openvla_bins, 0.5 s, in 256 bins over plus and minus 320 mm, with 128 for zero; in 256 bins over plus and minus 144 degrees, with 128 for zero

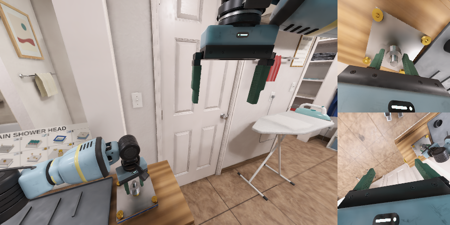R 117 -32 239, 0 93 37, -100 -1 3, 110. L -146 320 486, 0 93 36, -82 20 -53, 50. Base. Camera 544, 0 -93 -36

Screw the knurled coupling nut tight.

128 128 128 128 128 128 255 128 128 128 128 107 120 116 128 128 128
